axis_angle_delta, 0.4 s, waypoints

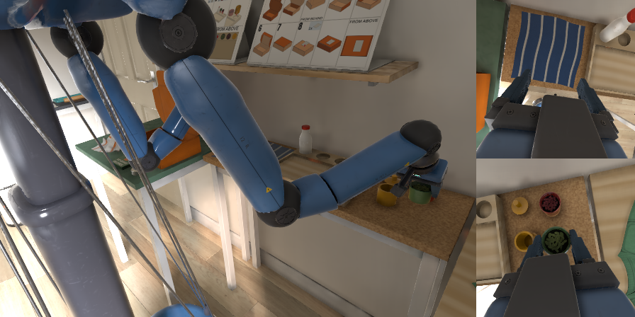R 589 -458 89, 58 1 -82, 2 -100 0, 54. L 516 144 170, 50 1 -86, 0 -100 -1, 94. Base. Camera -181 -608 526, 61 66 -44, 71 -70 -8

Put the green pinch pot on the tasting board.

right position: 4.8 14.3 2.1; rotation: -0.63 -0.57 -0.52 0.1; gripper: 4.4
left position: 0.0 0.1 0.0
base: 0.0 0.0 0.0
